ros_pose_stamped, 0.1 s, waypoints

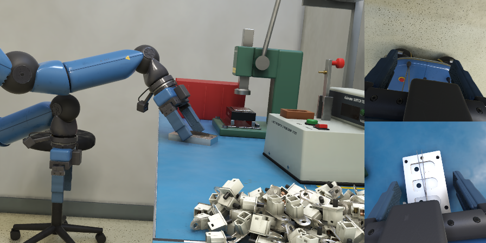R 786 21 786, 59 -25 -77, -38 -92 0, 94. L 458 51 596, 0 0 -100, 0 -100 0, 94. Camera 693 -1165 991, 6 99 -15, 100 -4 8
right_pose: {position: {x: 0.7862, y: 0.0207, z: 0.7860}, orientation: {x: 0.922, y: -0.182, z: 0.335, w: 0.067}}
right_gripper: {position: 0.0940}
left_pose: {position: {x: 0.4583, y: 0.0510, z: 0.5957}, orientation: {x: -1.000, y: 0.000, z: 0.000, w: 0.000}}
left_gripper: {position: 0.0940}

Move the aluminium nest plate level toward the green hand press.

right_pose: {position: {x: 0.7675, y: 0.0287, z: 0.8143}, orientation: {x: 0.922, y: -0.185, z: 0.335, w: 0.067}}
left_pose: {position: {x: 0.4582, y: 0.0510, z: 0.5958}, orientation: {x: -1.000, y: 0.000, z: 0.000, w: 0.000}}
